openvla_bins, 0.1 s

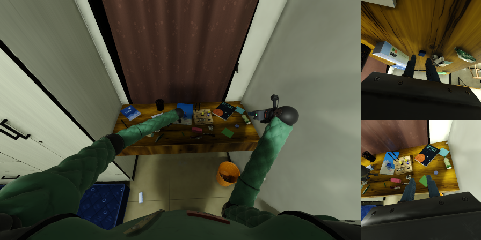R 429 -40 764, -11 -11 99, 99 -11 10, 29. L -152 31 1116, -65 38 65, -20 75 -64, 26. Base. Camera 912, 0 -65 -76

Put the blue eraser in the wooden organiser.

128 128 128 128 128 128 68 126 129 130 128 128 129 60 128 128 128
